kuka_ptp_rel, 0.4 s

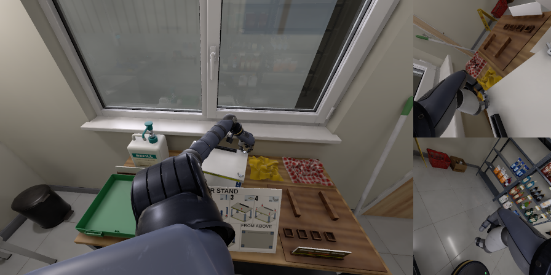R joints 88 10 -100 71 70 -110 142, 589 -104 340, 0 -1 -100, 13 -99 1, 7, tips 15 31 125, 16 62 125, 6 44 75, -9 41 66, -21 39 59. L joints 13 47 22 62 67 -74 -75, 483 621 216, 10 15 -98, -84 55 0, 6, tips 16 -32 125, 15 -61 126, 6 -44 74, -10 -40 66, -21 -39 59. Torso joints 866. Base. Head 72 39. Camera 78 83 829, 24 74 -63, 95 -31 0

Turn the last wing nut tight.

R: PTP_REL {A1 -0.10, A2 -0.45, A3 -0.09, A4 -0.91, A5 -0.07, A6 0.17, A7 -0.46}
R: GRIP(6.8)
L: PTP_REL {A1 -3.07, A2 -8.65, A3 4.46, A4 16.34, A5 -32.72, A6 4.00, A7 56.19}
L: GRIP(6.3)
L: SET_thumb({thumb_x 2.4, thumb_y 1.2, thumb_z 0.0})
L: SET_index({index_x 0.2, index_y -1.3, index_z 0.1})
